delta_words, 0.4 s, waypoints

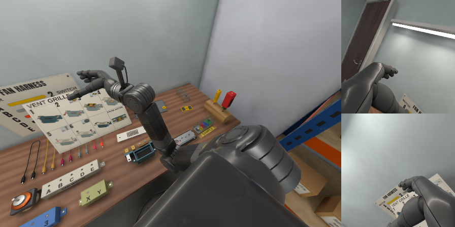R -302 212 320, -97 9 -22, -22 -7 97, 96, tips 15 -12 123, 21 106 124, 4 106 125, -13 107 122, -28 104 102. L -508 49 50, -33 28 90, 92 32 24, 96, tips 15 12 123, 21 -106 124, 4 -106 125, -13 -107 122, -28 -104 102. Base. Head -42 47. Camera 639, 1 74 68, 100 -1 0

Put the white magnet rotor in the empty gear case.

R up 1 tipaway 0 close 25i494500500m502437451r502434452l507435474 L right 0 tipaway 0 B500500500 E500500
